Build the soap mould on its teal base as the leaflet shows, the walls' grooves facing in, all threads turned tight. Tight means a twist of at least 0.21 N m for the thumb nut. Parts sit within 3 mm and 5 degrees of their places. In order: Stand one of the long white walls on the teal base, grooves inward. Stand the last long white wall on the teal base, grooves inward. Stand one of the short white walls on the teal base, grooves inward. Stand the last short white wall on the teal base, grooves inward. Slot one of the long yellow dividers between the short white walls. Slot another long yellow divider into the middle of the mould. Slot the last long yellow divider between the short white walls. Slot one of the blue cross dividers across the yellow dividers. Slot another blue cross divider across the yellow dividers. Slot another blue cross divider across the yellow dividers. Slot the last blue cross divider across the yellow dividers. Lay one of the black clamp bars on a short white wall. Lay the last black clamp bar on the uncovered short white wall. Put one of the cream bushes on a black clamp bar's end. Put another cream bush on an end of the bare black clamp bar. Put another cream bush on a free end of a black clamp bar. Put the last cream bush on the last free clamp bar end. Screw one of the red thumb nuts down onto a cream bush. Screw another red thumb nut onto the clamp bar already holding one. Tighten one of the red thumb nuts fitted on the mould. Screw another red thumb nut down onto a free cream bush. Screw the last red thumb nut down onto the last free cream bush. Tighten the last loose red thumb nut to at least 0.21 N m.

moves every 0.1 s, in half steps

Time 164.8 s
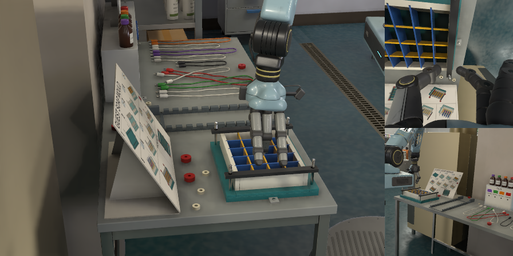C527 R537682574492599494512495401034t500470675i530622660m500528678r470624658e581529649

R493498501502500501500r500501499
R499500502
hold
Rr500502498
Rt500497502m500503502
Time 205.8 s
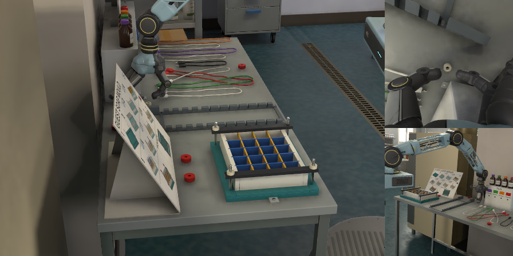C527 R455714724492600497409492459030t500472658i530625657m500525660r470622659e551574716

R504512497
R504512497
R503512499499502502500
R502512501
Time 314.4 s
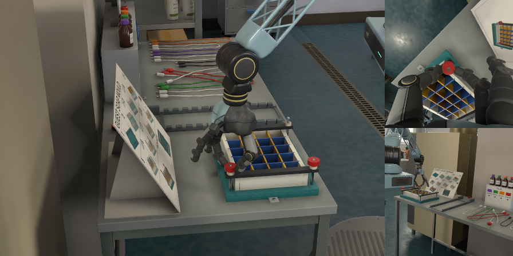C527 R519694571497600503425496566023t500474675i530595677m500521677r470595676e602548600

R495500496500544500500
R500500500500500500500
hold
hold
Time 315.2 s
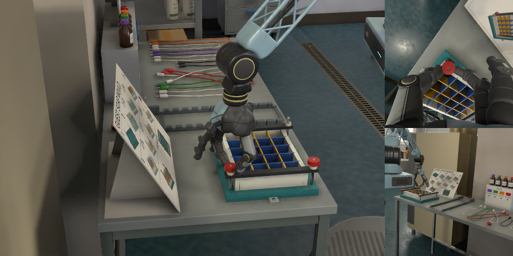C527 R519694571497600503431496573024t500474675i530594677m500521677r470594676e603548599

R502500501500526500500
R502500501500522500500
hold
hold
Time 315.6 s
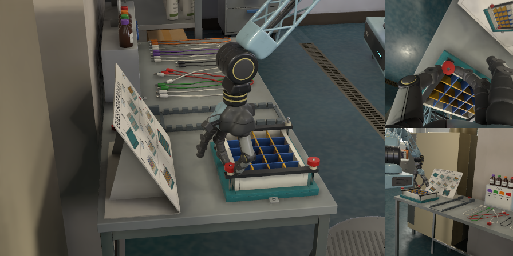C527 R520694571498600504441496580024t500474675i530594677m500521677r470594676e604549598

R500500500500508500500
R500500500500514500500
R500500500500512500500
Rt500523491m500467485
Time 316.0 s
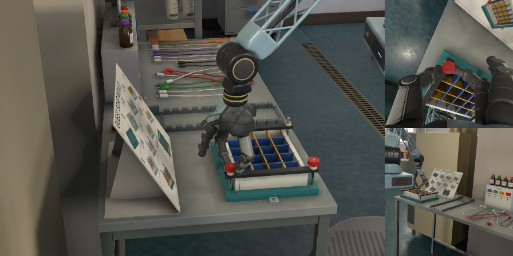C527 R520694571498600504445496584023t500475675i530594677m500521677r470594676e605550597

hold
hold
R495500497500522500500
R491500496501544503500
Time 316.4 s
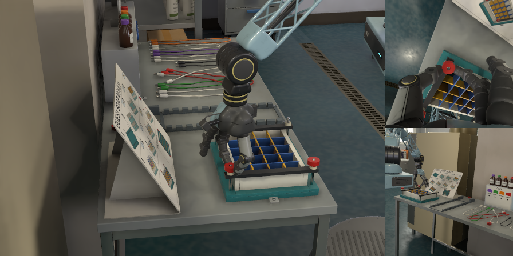C527 R520694571499600504453496588022t500475675i530594677m500521677r470594676e605550597

R491500496501556503500
R490498498501556503500
R490498498500556500500
R497502501500488500500
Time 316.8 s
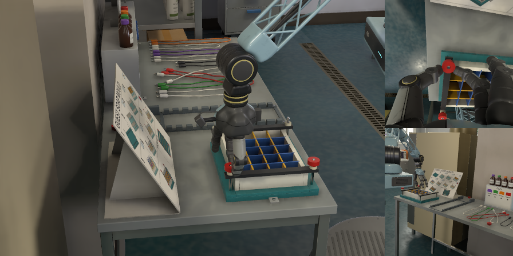C527 R521694570500600505487495599020t500476675i530594677m500519677r470594676e608553593

hold
hold
hold
hold
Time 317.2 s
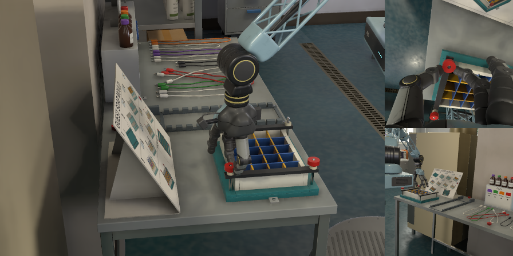C527 R521694571499600505470495595019t500477674i530594677m500519677r470594676e607552594

R490500498499520502500
R491500496499538502500
R490500498499532502500
hold
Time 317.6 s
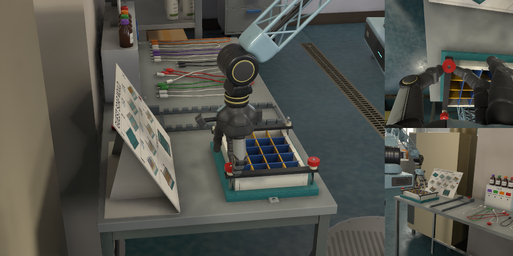C527 R521694570500600505487495599018t500477674i530594677m500519677r470594676e609553592

hold
R489500499500508500500
R489500499500514500500
hold
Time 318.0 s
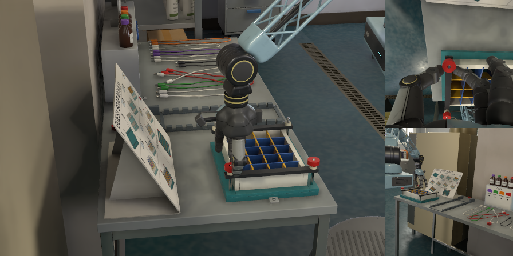C527 R522694570501600505492495600018t500478674i530594677m500519677r470594676e609554592

hold
Rt500519492m500468484
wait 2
R487500499499508502500
R487500499499514502500
hold
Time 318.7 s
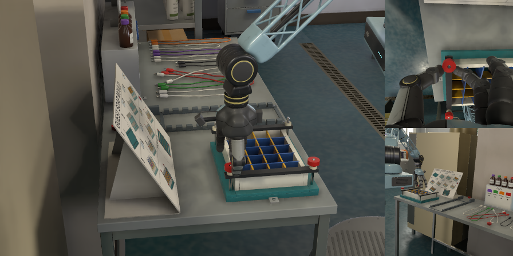C527 R522694570501600505495495600018t500478674i530594677m500519677r470594676e609554592

hold
hold
R498502499500500500500
hold
hold
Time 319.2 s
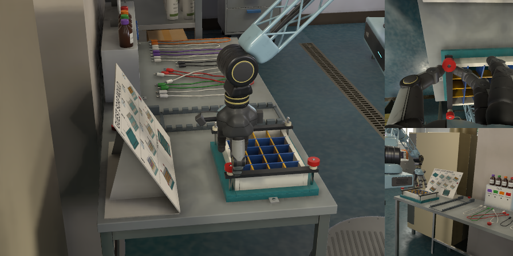C527 R522694570501600505497495600016t500479674i530594677m500518676r470594676e609554592

hold
R500500500500500500500
hold
hold
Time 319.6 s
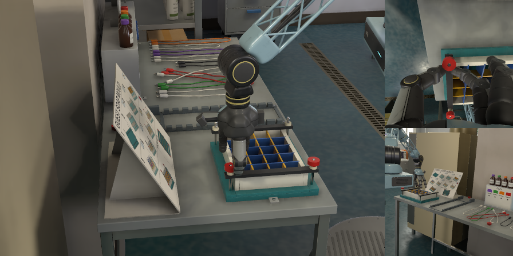C527 R523695570502600506497495600008t500482673i530594677m500513675r470594676e609554591

Rt500517494m500473487
hold
R487498499t500508497m500486494
R480496500499500502500t500499500m500500499
R476496500498498504500m500500499
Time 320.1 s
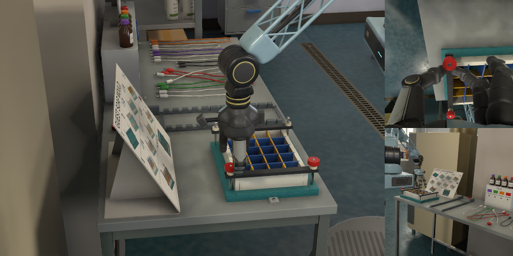C527 R523695570502600506497495600009t500482673i530594677m500515676r470594676e609554591

Rt500499499m500499499
R479496501498496504500t500499499m500498499
R481498502499496502500t500499499m500498499
R481490502499496502500t500495500i500502499m500501499r500502499
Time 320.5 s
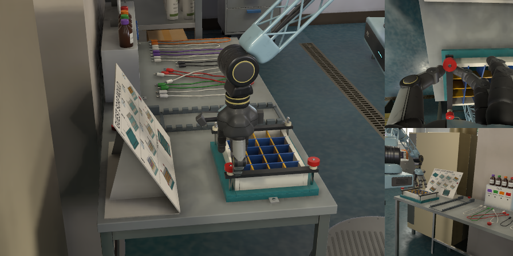C527 R522694570501600505496495600016t500480673i530594677m500519676r470594676e609554592

R482476500t500487501i500516491m500510500r500515492
R483450503t500484502i500517491m500514501r500520489
R491424509499498502500t500485502i500516490m500512501r500522486
R493420534500498504500t500495502i500516489m500506502r500516489
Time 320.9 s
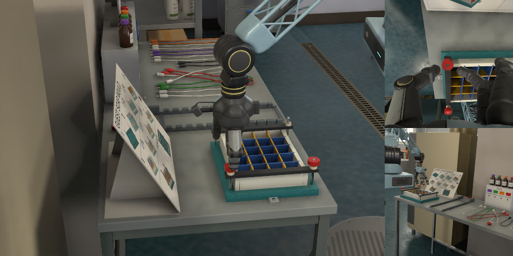C527 R519688570500600505495495600038t500468675i530609669m500529677r470610668e610549594

R478438576501498507500t500501501i500513490m500501501r500511492
R464466615501498507500i500510492r500506495
R455484634499498506500
R457496634498496508500i500504497m500499500r500502498e470468550
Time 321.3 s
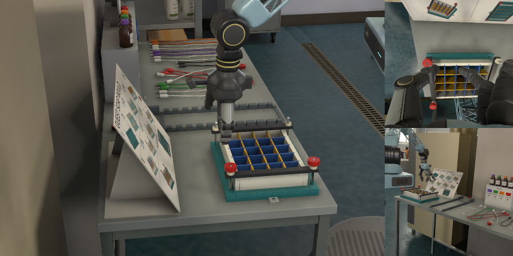C527 R514677590495600504493495600043t500466676i530622659m500532678r470622659e609539604

R459500635500496509500
R460502633501498512500i500502498
R457502634501498512500i500501499
R457502634500498513500r500503497
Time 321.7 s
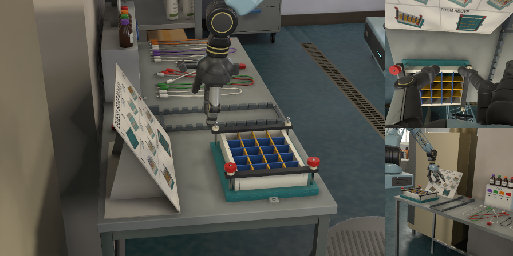C527 R505678616488599504491495599042t500466676i530625657m500532678r470622659e602533614

R457500634500496513500
R458502633499496513500
R457500634499496513500
R457502634500498513500
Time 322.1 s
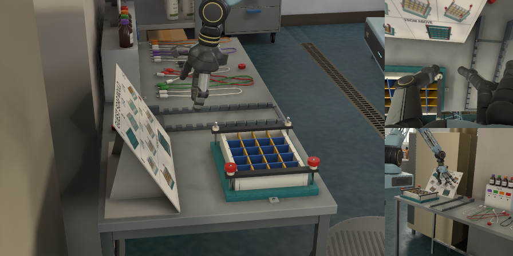C527 R497678643480598503489495599042t500466676i530625657m500532678r470622659e593529630

R457500630500498513500r500504496
R454502622499498513500e457496582
R444504615499498513500
R432508607499498513500
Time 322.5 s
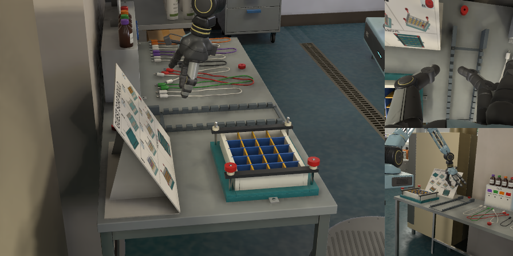C527 R487679668471596502487494599042t500466676i530625657m500532678r470622659e584528647

R412510594499496513500
R394514576498496514500
R377516546498496514500
R368520518499498513500
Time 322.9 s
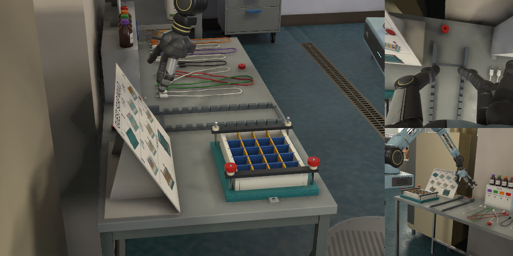C527 R467681684463593500485494599042t500466676i530625657m500532678r470622659e572535662

R364524498499498511500
R372538486498498508500
R393556479499500506500
R419574471
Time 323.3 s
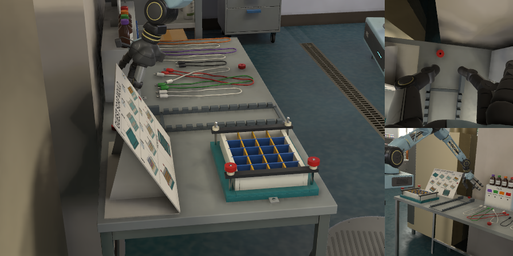C527 R444687683460592499484494599042t500466676i530625657m500532678r470622659e559554662

R447580462
R464576463
R479562470
R485550475
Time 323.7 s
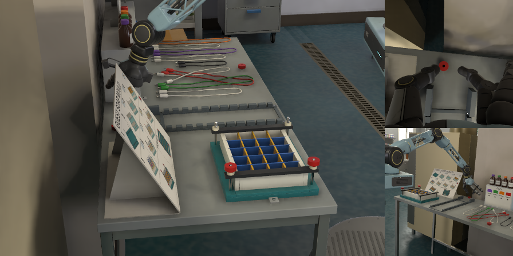C527 R433703677459591500485494599042t500466676i530625657m500532678r470622659e552570658

R491536481
R495524487
R499510493
hold
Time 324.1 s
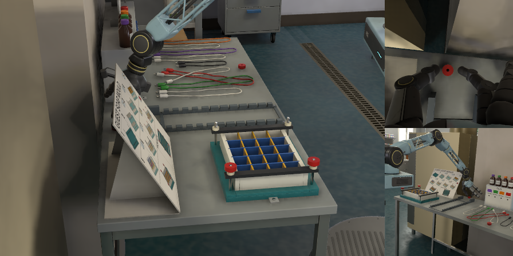C527 R432709674459591499485494599042t500466676i530625657m500532678r470622659e550574657

hold
hold
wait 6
R499498502
hold
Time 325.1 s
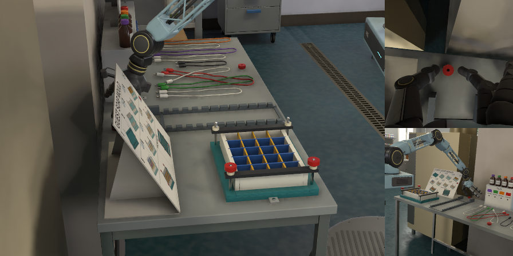C527 R432709674458591499485494599042t500466676i530625657m500532678r470622659e550574657

hold
hold
R504510502
R507520503
R505526504
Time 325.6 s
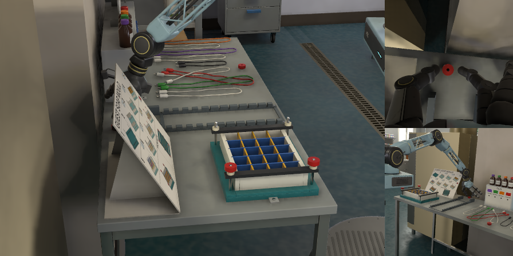C527 R432710674458591499485494599042t500466676i530625657m500532678r470622659e550575658

R499520502498500499500
R498516499
R498510499
hold
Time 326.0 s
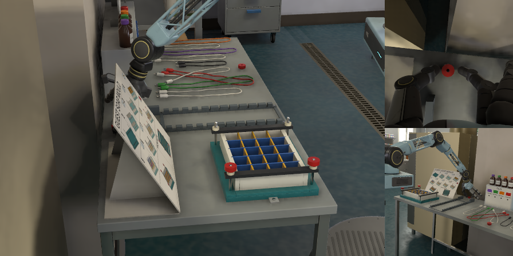C527 R432714675459591499485494599042t500467676i530625657m500532678r470622659e549577659

hold
hold
Rt500503500m500497500r500503498
Rt500505500m500495500
hold
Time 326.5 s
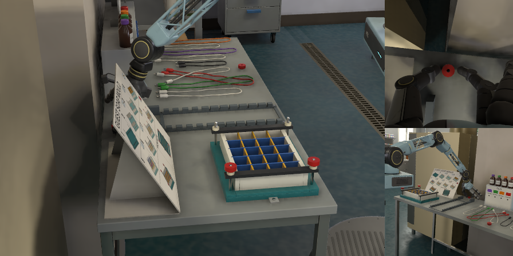C527 R432714674459591499485495599038t500468676i530625657m500530678r470624658e549577659

Rt500505500m500495500
Rt500505500m500495500
Rt500505500
Rt500500501m500499500
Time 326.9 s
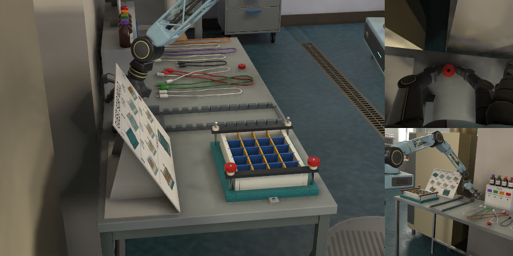C527 R432714674459591499485495599029t500473676i530625657m500525678r470625657e549577659

Rt500504498i500497502m500492497r500498502
Rt500510496i500493506m500484494r500493506
Rt500514495i500493506m500478492
R502496501i500492506m500480493r500492506
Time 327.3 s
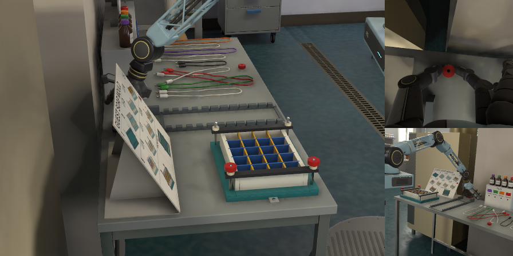C527 R432714675459591499485495599026t500474675i530619661m500523677r470620661e549577659

R503484504i500492506m500480493r500492506
R507466508t500514496i500492506r500492506
R510446516i500492505r500492505e516458494
R524428524i500492505r500492505e524436500
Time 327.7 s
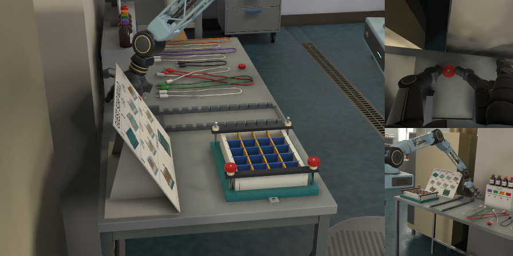C527 R433708676458591499485494599025t500474675i530610668m500523677r470610668e551572659

R542414533i500492505r500492505e533414509
R566408533i500492505r500492505e546396510
R587410525501500498500i500492504r500492505
R605420507
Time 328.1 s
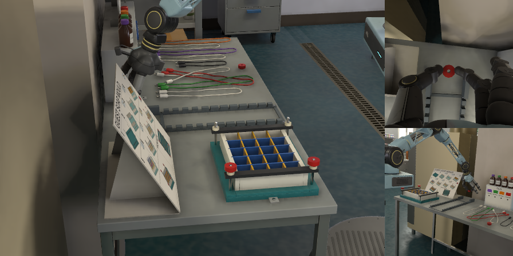C527 R445691682458591499485494599025t500474675i530600674m500523677r470601674e560552661

R619436487
R629456465i500497501r500499500
R635478444
R632494429
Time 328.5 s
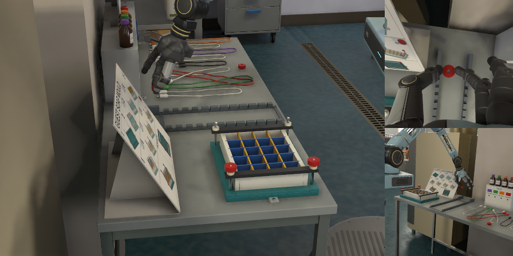C527 R470681676458591499485494599025t500474675i530596676m500523677r470597675e575532662

R629502423r500498500
R622502418
R616502404r500497501
R604502396
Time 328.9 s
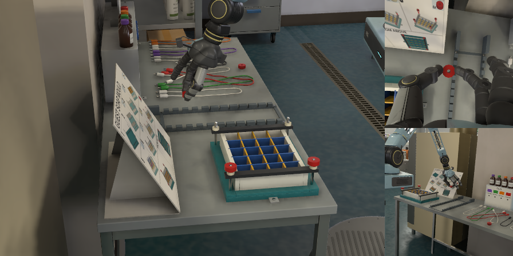C527 R494681659458591499485494599025t500474675i530595676m500523677r470595676e587521658

R590504392
R575508400
R561516416
R545526437
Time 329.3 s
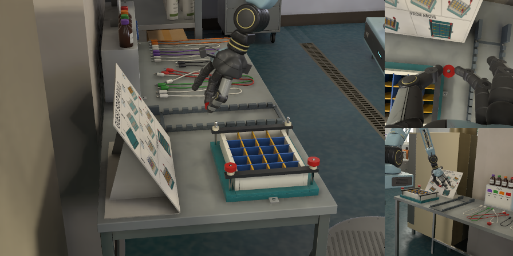C527 R510682639459591499485494599025t500474675i530595676m500523677r470594676e596519645

R525530465
R508528488
hold
R499506502
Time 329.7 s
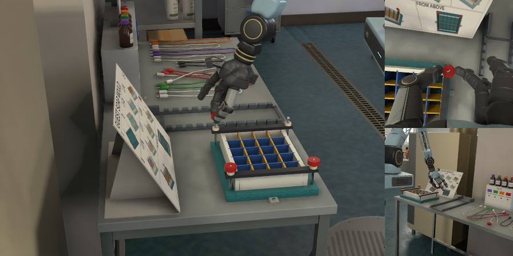C527 R513687635459591500485494599025t500474675i530595676m500523677r470594676e594521643

hold
hold
hold
hold
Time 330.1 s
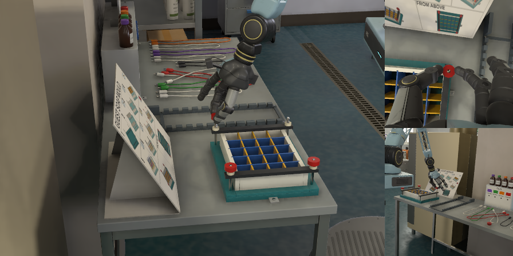C527 R513687635459591499485494599025t500474675i530595676m500523677r470594676e593521643

hold
hold
R500502500
R498504499
R497508501
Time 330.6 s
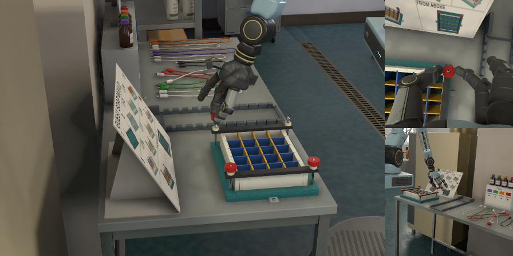C527 R512688635459591499485494599025t500474675i530595676m500523677r470594676e593521643

R497508501
R499506502
R500504500
R501506498
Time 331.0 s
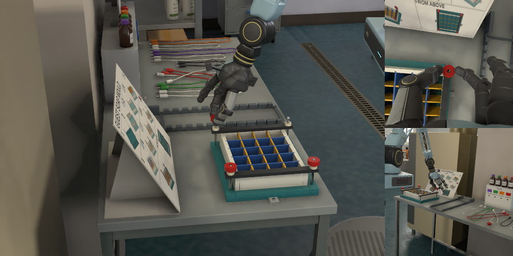C527 R512689635459591499485494599025t500474675i530595676m500523677r470594676e592522644

R500508500
R500510500
R501510503
R502510501
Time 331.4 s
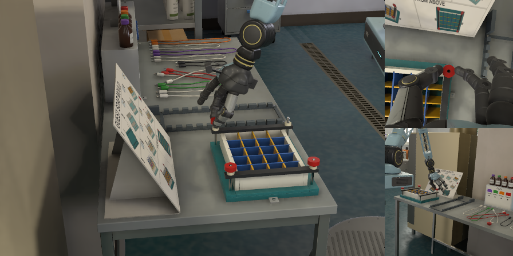C527 R512691635459591499485494599025t500474675i530595676m500523677r470594676e590523645

R500508500
R500506500
R500504500
hold
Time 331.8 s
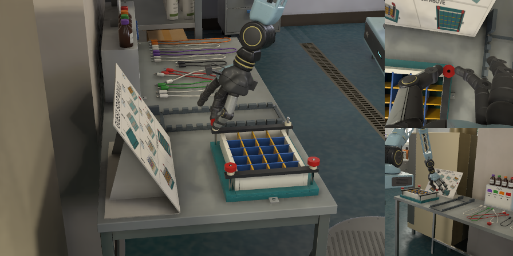C527 R512692635459591499485494599025t500474675i530595676m500523677r470594676e588524646

hold
R500500500
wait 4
R500500500
hold
hold
hold
R499502502500498500500t500508497m500488496
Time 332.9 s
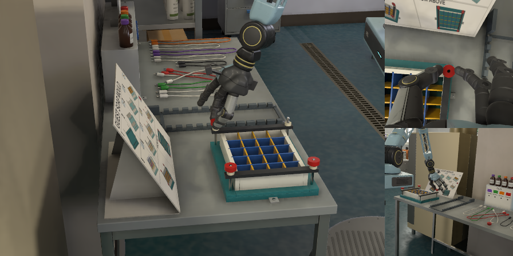C527 R512692635459591499485494599025t500474675i530595676m500523677r470594676e589524646

R499504502t500501500m500498500
R499504502500496500500t500499500m500501500
R499504502500494500500
R498502504501480494500t500499500
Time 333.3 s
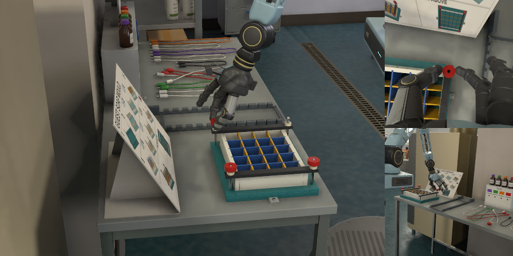C527 R512693635459591498481494598029t500473676i530595676m500525678r470594676e587524648

R498500504504466486500t500499500m500501500
R496498503507450481500t500498500m500502500
R497498501511438476500t500498500
R494498504515420476500t500499500
